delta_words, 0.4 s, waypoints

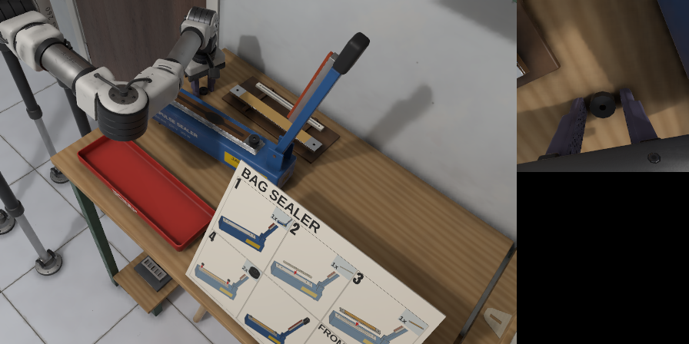R -70 912 939, 0 100 0, -80 1 -60, 38. Base. Camera 1725, 7 81 59, 100 -9 0

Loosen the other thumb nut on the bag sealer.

R right 1 up 19 near 3 cw 1 B500500500
